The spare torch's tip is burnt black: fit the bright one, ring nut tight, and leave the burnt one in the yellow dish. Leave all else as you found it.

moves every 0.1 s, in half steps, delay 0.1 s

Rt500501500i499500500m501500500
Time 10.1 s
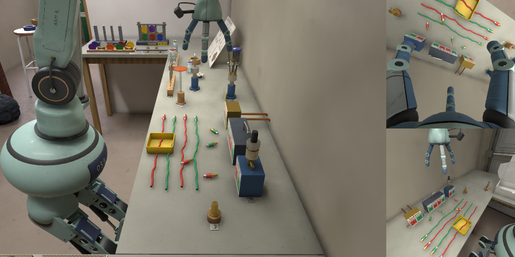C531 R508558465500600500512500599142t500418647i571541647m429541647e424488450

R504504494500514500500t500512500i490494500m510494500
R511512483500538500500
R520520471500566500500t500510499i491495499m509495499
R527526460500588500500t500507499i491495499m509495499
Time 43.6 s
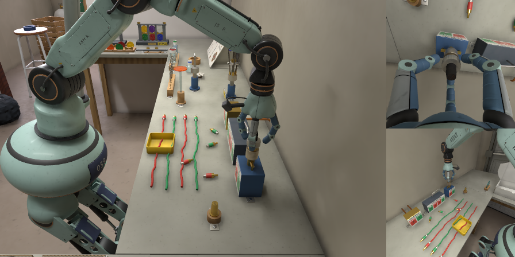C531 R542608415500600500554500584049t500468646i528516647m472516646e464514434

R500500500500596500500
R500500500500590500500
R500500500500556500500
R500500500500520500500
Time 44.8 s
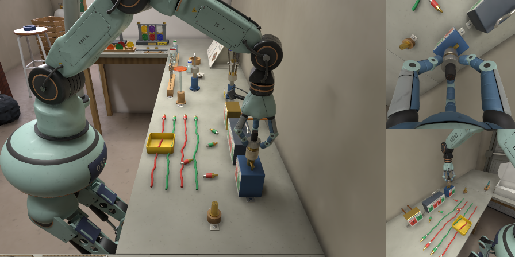C531 R542608415500600500596500529036t500474647i523513647m477514646e464514434

Rt500511495i485491493m513492494
Rt500522490i473484484m525486486
R500500500500492500500t500526487i468482479m528484481
R500498500500456500500t500520491i476486486m521488488
R500498500500416500500t500515493i481487489m516490491
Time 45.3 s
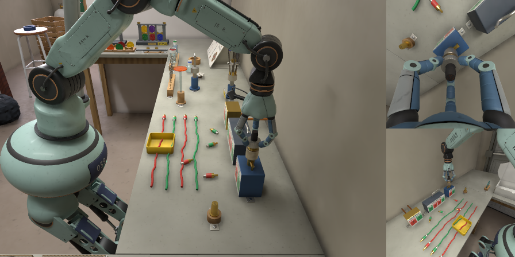C531 R542608415500600500593500536031t500476646i520513646m480511645e464515434

R500498498500400500500t500514494i483487490m516492492
R500498498500396500500t500515494i482487490m516491492
R500498498500394500500t500517493i480485488m519490490
R500498498500396498500t500518491i478484486m521489488
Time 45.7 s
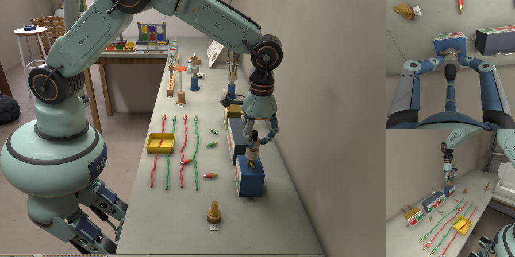C531 R542608415500600500544500590031t500476646i520513646m480512645e464515434

R500498498500396498500i477483486m522488488
R500498498500396500500m521488488
R502498498500394500500t500518492m522488488
R502498498500394500500
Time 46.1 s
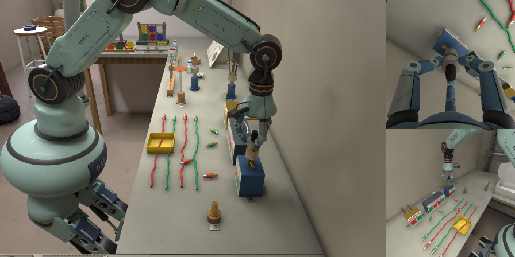C531 R542608415500600500467500594031t500477645i520513646m480512645e464514434

R500498498500394500500
R500500500500402500500
R500496500500440500500
R500494498500478500500
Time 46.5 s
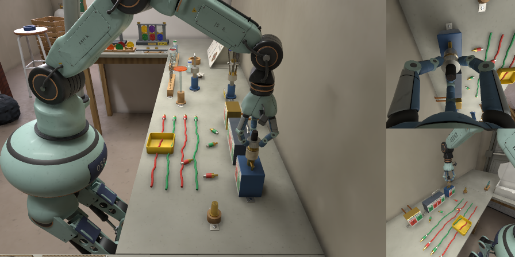C531 R542608415500600500412500548031t500477645i520513646m480512645e464514434

R500494498
R500498500t500512495i484487491m515493493
Rt500513494i483486490m516492492
Rt500512496i485488492m514493494
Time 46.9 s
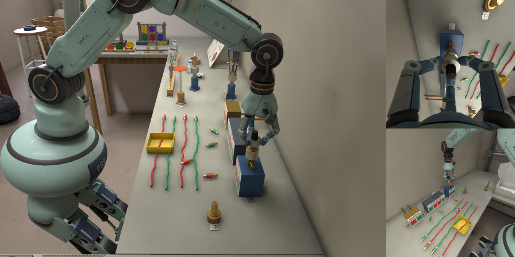C531 R542607415500600500410500544031t500476646i521513646m480512645e464514434

R500496500t500512495m514493493
R500478500t500513495i484488491
R500456500
R500442498
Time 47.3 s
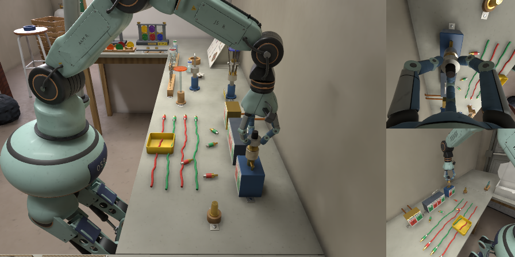C531 R542604415500600500410500544032t500476646i521512646m480512645e463513435

R496438494500502500500
R476448472500508500500t500516493i481487489m517491492
R452466447500514500500t500518492i479485487m519490490
R437486430500518500500t500519491i478485486m520489489
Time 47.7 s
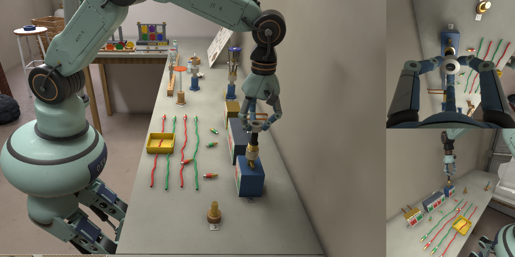C531 R539592411500600500412500548031t500476646i521512646m480512645e457508433

R433502424500522500500
R433518426500524500500i478485487
R437532430500522502500i478484486m521489488
R446552439500522502500
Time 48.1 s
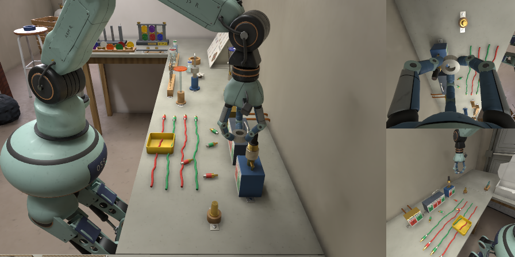C531 R524594395501600501421500562031t500476646i520512646m480511645e450503428

R455572449498524500500
R465584462498522500500t500520490i476484485m522489488
R472586472498518500500
R483574483500512500500
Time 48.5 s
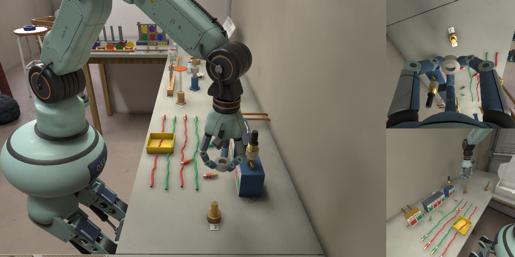C531 R515610385500600500433500574031t500476646i521512646m480511645e451506423

R491554493t500520490m523488487
R498528498t500521490i475483484
R500506500498500500500
Rt500515493i481486489m517491492
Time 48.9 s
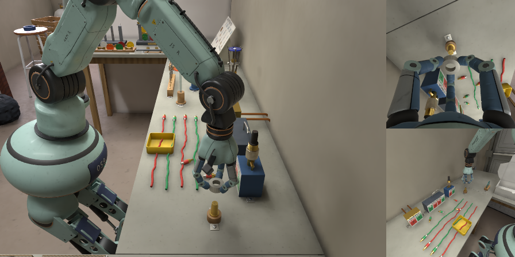C531 R514620383500600501435500576031t500476646i521512646m480512645e454509421

Rt500514494i482487490m516492493
hold
Rt500515494
hold
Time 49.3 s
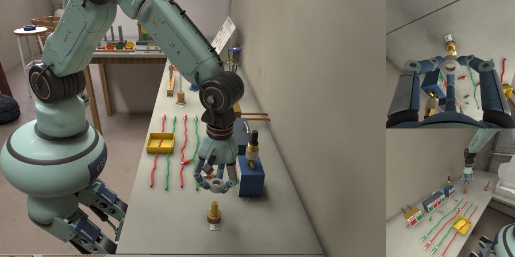C531 R514620383500600500435500576031t500476646i521512646m480512645e454509421

hold
R500524500
R500548500i483488491m516492493
R500564502
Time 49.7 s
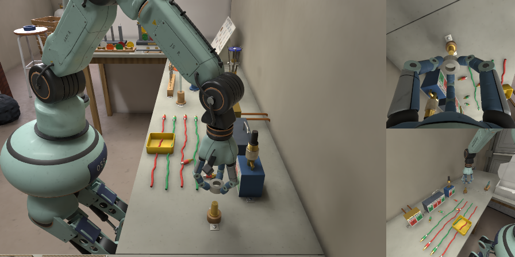C531 R513623383500600500435500576031t500476646i521512646m480512645e456511420

R498572502
R498558502
R500538500t500517492i480486488m519490490
R500526500t500515494i482487490m517492492
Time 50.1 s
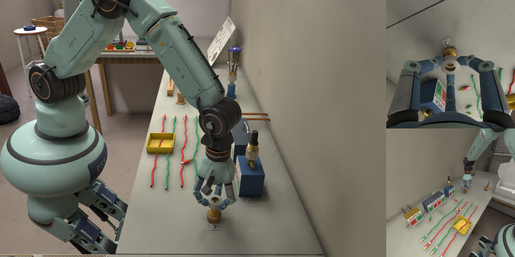C531 R514637383500600500435500576031t500476646i521512646m480512645e460517417

R500522500t500514494i484488491m515493493
R500524500
R500524500t500516493i482487489m517491491
R500514500t500518492i479485488m520490490
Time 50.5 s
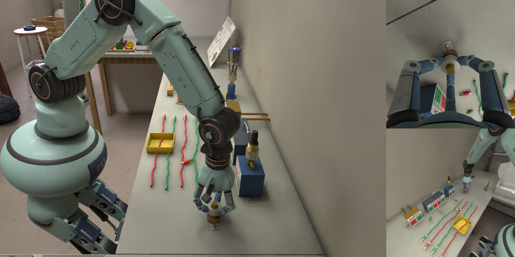C531 R514642383500600500435500576031t500476646i521512646m480512645e462519416

Rt500520490i476484485m522488487
R498500500
Rm522488488
R500500500t500515494i481487490m517491492
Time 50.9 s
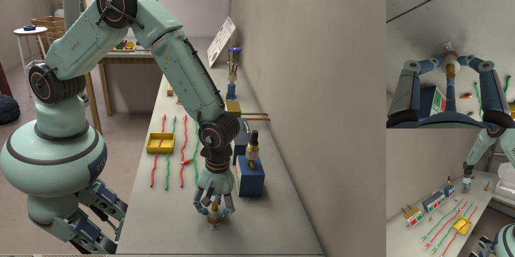C531 R513643383500600500435500576031t500476645i521512646m480512645e463520416

Rt500505498i493495497m506497498
Rt500499500i501500500m499500500
R500498500t500497500i503501500m498501500
Rt500496500i504502500m496502500
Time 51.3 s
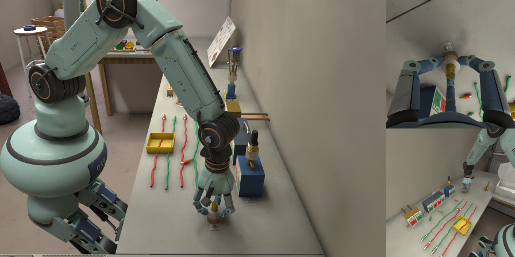C531 R513643383500600500435500576035t500474646i522513646m478512646e463520416

Rt500493500i506503500m494504500
hold
Rt500497501m496502501
Rm498501501
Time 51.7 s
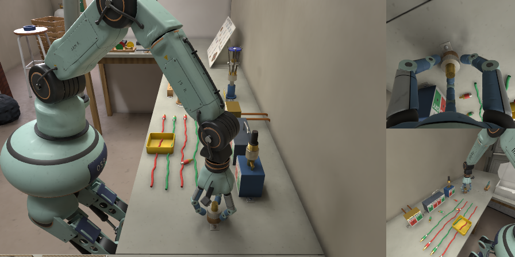C531 R513643383500600500435500576048t500467646i528516646m473516646e462520416

hold
R500496500
R500476500
R500454500
R502438502
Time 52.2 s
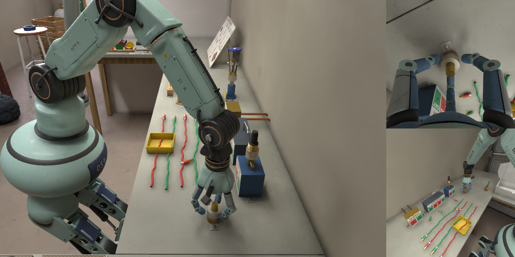C531 R514640383500600500435500576049t500467647i528516646m471516647e460517417

R504426504
R511412509
R517400517
R522398523
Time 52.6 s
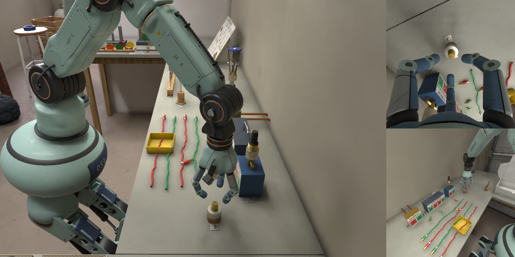C531 R515622385500600500435501576049t500467647i528516646m471516647e454509422

R526400526
R534406536
R543418547
R554438561
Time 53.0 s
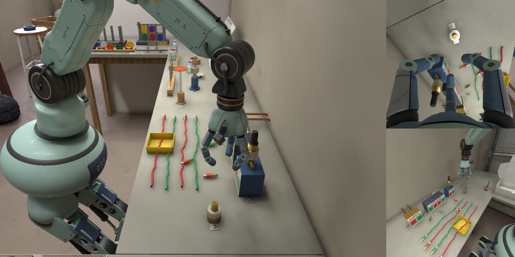C531 R521600392500600499436501576049t500467647i528516646m471516647e451504429

R563460570
R571484575
R569502574
R556522562
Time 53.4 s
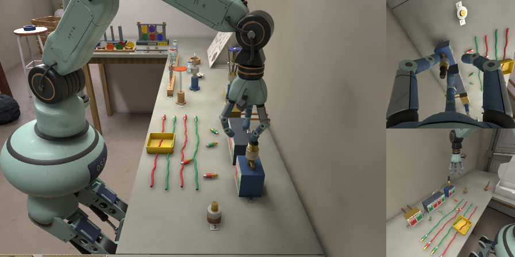C531 R535593407500600499436500576049t500467647i528516646m471516647e458508433

R537538542
R517544521
R504540506
R500526500
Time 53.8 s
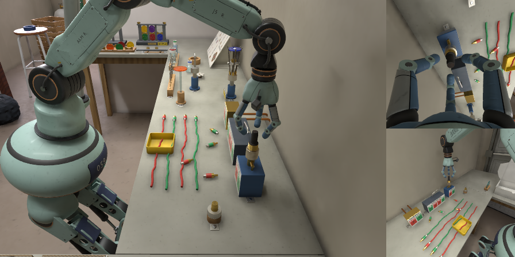C531 R542601415500600500435500576049t500467647i528516646m471516647e463513435

hold
hold
hold
Rt500512500i490494500m510494500
hold
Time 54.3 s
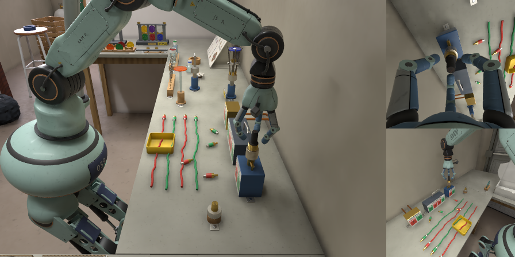C531 R542603415500600500435500576049t500468647i528516646m472516647e463513435

Rt500513500i490494500m511494500
Rt500506500i490495500m510495500
Rt500506500i496498500m505497500
Ri495497500m504497500
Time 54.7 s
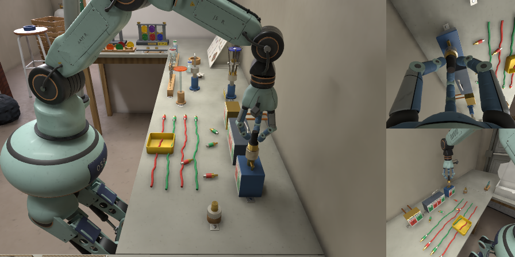C531 R542603415500600500435500576020t500482647i516509647m485509647e463513435

Rt500508497i492495496m509495496
Rt500512494i485491492m515491491
R500490500t500508496i491495495m510494494
R500474500t500506497i493496496m508495496
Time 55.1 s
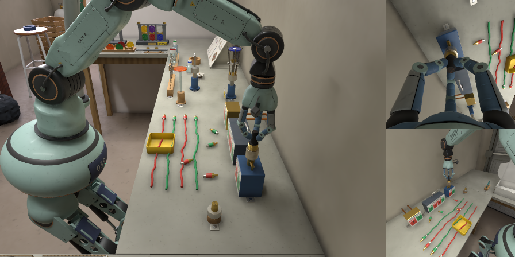C531 R542602415500600500435500576014t500486646i513508646m487508646e463513435

R492460507m508495496
R479454517500498500500i492496495m508495495
R456462533t500508496i489494494m511494494
R433478551500496500500t500510495i487493493m513492492
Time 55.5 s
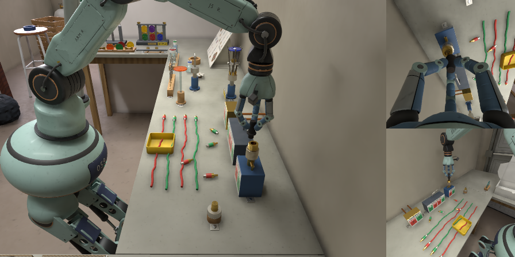C531 R537594419500600500435500576014t500485646i513508646m487508646e456506437

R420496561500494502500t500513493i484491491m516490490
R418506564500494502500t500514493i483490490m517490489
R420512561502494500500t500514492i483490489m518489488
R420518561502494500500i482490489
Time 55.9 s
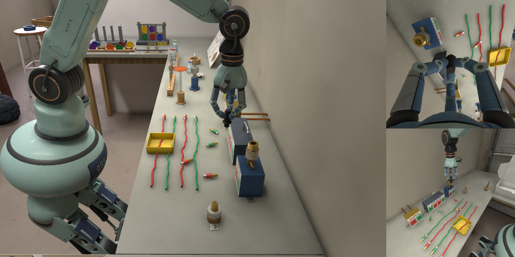C531 R520595432501600500432501573013t500486646i513507646m487507646e442496443

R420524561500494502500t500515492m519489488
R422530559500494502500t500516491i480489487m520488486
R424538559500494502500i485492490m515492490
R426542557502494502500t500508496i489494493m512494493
